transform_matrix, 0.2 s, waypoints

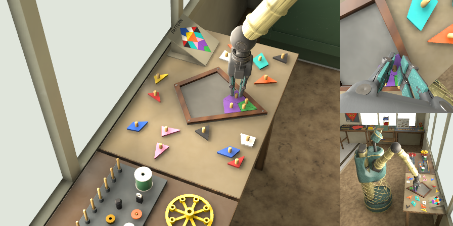R 588 -474 42, 1 0 -100, -100 -7 -1, 18. Base. Camera 523 787 1281, 16 -65 -74, -97 -23 -2
matrix: 0.072 -0.997 0.005 0.588 -0.997 -0.072 0.001 -0.474 -0.001 -0.005 -1.000 0.042; gripper: 0.018
base: 0.000 0.000 0.000

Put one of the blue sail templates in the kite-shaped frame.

matrix: 0.072 -0.997 0.005 0.587 -0.997 -0.072 0.002 -0.471 -0.001 -0.005 -1.000 0.061
